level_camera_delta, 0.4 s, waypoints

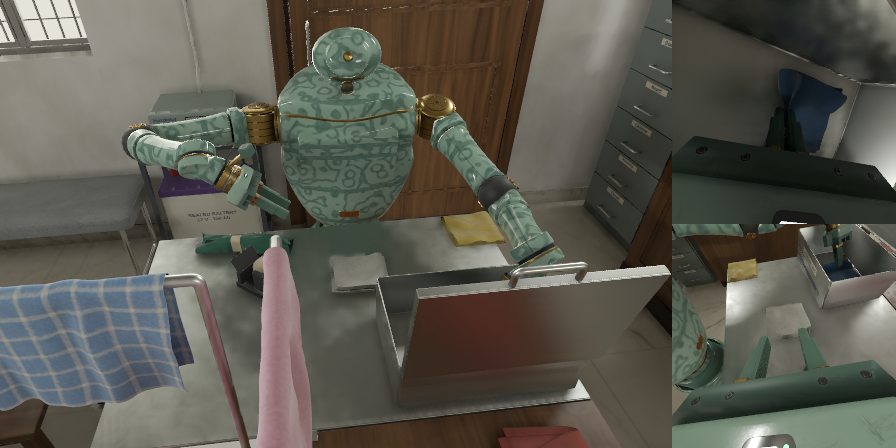R -135 573 847, 82 57 -5, 3 -14 -99, 40. L 269 736 582, -38 87 -31, -90 -43 -9, 3. Base. Camera 769, -2 59 81, 100 3 0

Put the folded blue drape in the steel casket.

R500499500 L501501500500500500510 B500500500
